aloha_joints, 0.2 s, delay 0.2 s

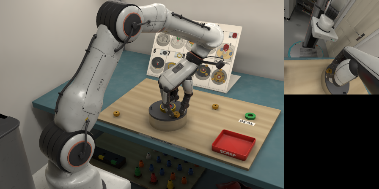R joints 15 31 87 -26 119 161, 522 -86 88, 0 0 -100, -78 63 0, 8, tips 22 46 176, 22 87 178, 9 64 89, -14 61 79, -31 60 72. Torso joints 481. Base. Camera -450 -595 776, 72 49 -49, 53 -85 -6
[0.263, 0.539, 1.512, -0.451, 2.080, 2.806, 0.06, 0.022, 0.046, 0.176, 0.022, 0.087, 0.178, 0.009, 0.064, 0.089, -0.014, 0.061, 0.079, -0.031, 0.060, 0.072, 0.481, 0.000, 0.000, 0.000]

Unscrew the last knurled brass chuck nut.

[0.137, 0.547, 1.499, -0.759, 2.163, 2.384, 0.00, 0.023, 0.053, 0.174, 0.024, 0.077, 0.175, 0.009, 0.064, 0.089, -0.015, 0.061, 0.079, -0.031, 0.060, 0.072, 0.481, 0.000, 0.000, 0.000]
